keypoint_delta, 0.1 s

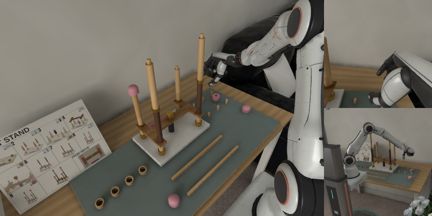R 191 580 905, -46 88 9, -29 -24 93, 37, tips 22 26 176, 22 107 178, 9 62 105, -14 57 94, -31 56 85. Base. Camera 781, -6 65 76, 100 9 0

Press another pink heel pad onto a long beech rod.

R521528505483493498499495512t500500500i500500500m500500500r500500499l500500500 B500500500
